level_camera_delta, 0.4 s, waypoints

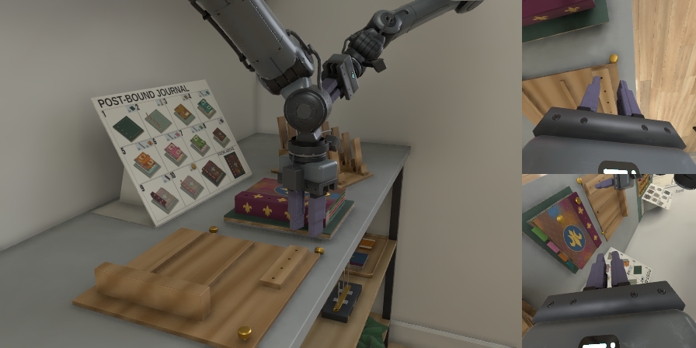R 129 160 1057, -59 54 -59, -35 -84 -41, 13. L 78 331 766, 1 100 0, 69 0 -72, 32. Base. Camera 1220, 0 29 96, 100 1 0

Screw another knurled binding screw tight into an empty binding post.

R500500500 L530536532499443500500 B500500500
